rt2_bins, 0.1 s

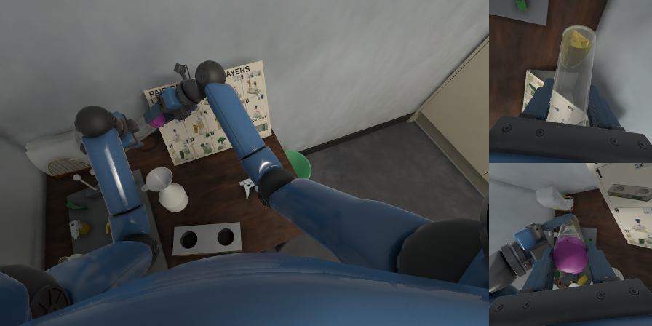R 563 207 281, 0 79 -62, 43 -56 -71, 49. L 564 308 201, 45 3 -89, 83 35 43, 52. Base. Camera 95 -6 830, 47 -5 -88, -10 -100 0

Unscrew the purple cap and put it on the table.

0 127 123 129 124 128 126 148 128 128 128 128 128 128 140 128 128 128
